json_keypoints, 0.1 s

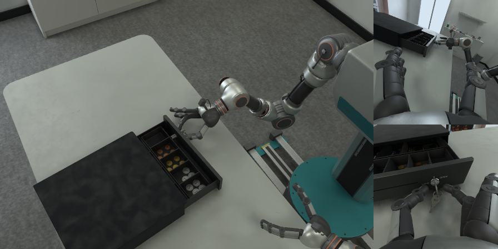R 646 -342 39, 93 -5 -37, -5 -100 0, 29, tips 0 -24 145, 23 98 133, 0 23 146, -23 98 133. L 556 94 127, 27 -96 -7, -93 -28 24, 126, tips 0 76 145, 23 -74 147, 0 -74 147, -23 -74 147. Camera 1015 358 1123, -29 -53 -80, -87 49 -1
{"right": {"points": [534.5, -335.9, 83.7, 646.9, -317.0, 38.9, 644.3, -366.4, 38.8], "thumb": [0.0, -24.4, 144.7], "index": [23.0, 98.4, 132.8], "middle": [0.0, 22.7, 146.3], "ring": [-23.0, 98.4, 132.8]}, "left": {"points": [524.3, 209.5, 134.7, 488.4, 74.0, 143.9, 624.4, 114.3, 109.1], "thumb": [0.0, 75.7, 144.9], "index": [23.0, -74.1, 146.5], "middle": [0.0, -74.1, 146.5], "ring": [-23.0, -74.1, 146.5]}}

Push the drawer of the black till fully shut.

{"right": {"points": [566.9, -330.5, 82.1, 679.2, -311.3, 36.7, 676.5, -361.7, 36.9], "thumb": [0.0, -25.6, 145.1], "index": [23.0, 102.8, 128.6], "middle": [0.0, 22.6, 146.1], "ring": [-23.0, 102.8, 128.6]}, "left": {"points": [524.9, 208.6, 128.6, 488.9, 73.1, 138.2, 624.6, 113.3, 101.8]}}
